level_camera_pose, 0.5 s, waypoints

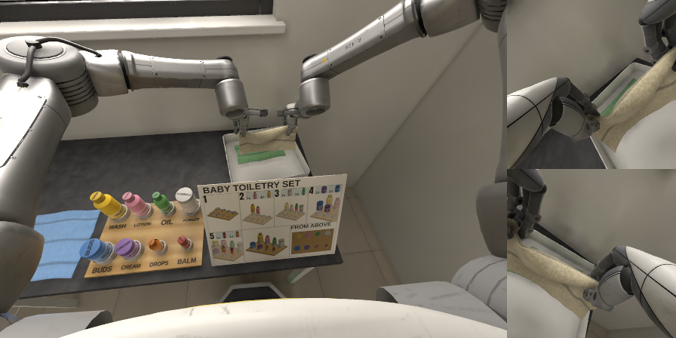R 134 480 553, 0 100 0, -10 0 99, 2, tips 18 45 133, 25 61 135, 6 64 134, -11 58 131. L -40 479 546, 0 100 -1, 0 -1 -100, 1, tips 18 -45 133, 26 -62 136, 6 -62 135, -11 -56 132. Base. Head -4 52. Camera 692, 0 79 61, 100 0 0
R533620388500600500490500599002t500500500i500500500m500500500r500500500 L490620387500600499500499400001t500500500i500500500m500500500r500500500 B500500500 E500500

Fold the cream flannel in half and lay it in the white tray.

R533621389500600500490500599000t500510496i499492497m500497499 L490621387500600499500499400000t501487495i497512496m500505497
